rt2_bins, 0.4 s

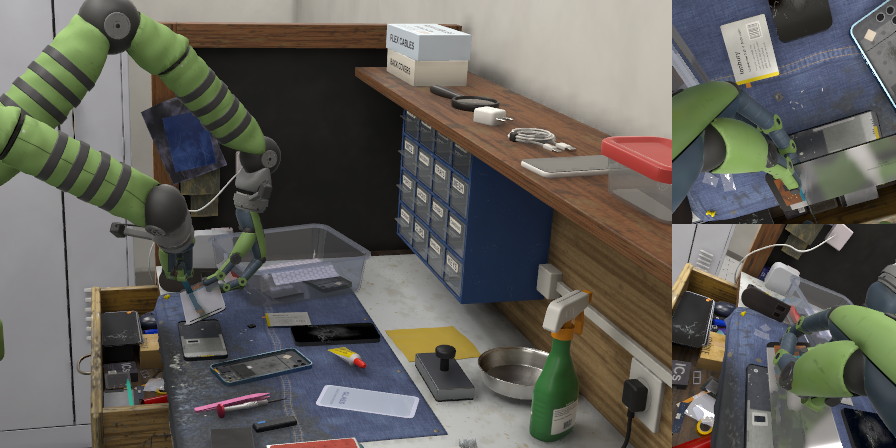R 317 493 99, -7 16 -99, -42 89 17, 0, tips 35 91 109, 29 118 144, 5 30 68. L 308 598 93, -34 -71 -62, -38 -49 78, 0, tips 15 -34 146, 23 -48 144, 6 -48 144. Camera 1388 -748 759, -49 81 -30, 85 53 3

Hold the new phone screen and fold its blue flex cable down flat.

0 147 118 112 128 128 128 255 128 128 128 128 128 128 128 128 128 128 128 128 128 128 128 255 128 128 128 128 128 128 128 128 128
